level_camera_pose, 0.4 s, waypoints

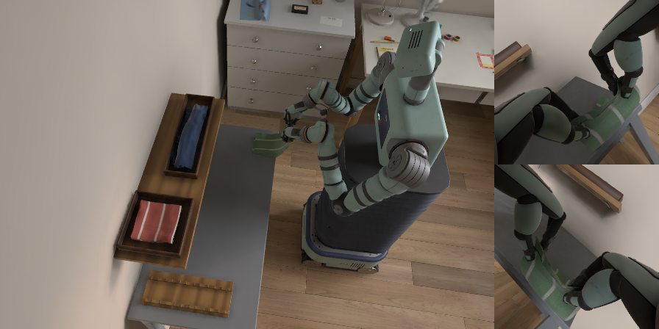R 224 1187 997, -15 97 -21, -99 -16 -4, 0, tips 12 30 105, 16 41 105, 2 39 106. L 212 1186 919, -9 97 24, 94 16 -30, 0, tips 12 -31 105, 14 -43 105, 4 -43 106. Base. Camera 2111, 3 83 55, 100 -4 0
R556797499485597479401484496000t500500500i500500500m500500500 L553796480491597524594516470000t500500500i500500500m500500500 B500500500

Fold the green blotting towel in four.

R557795500487597478401486497000t503520492i500489495m502493496 L554795480493597524594514470000t503480492i503514494m500507496
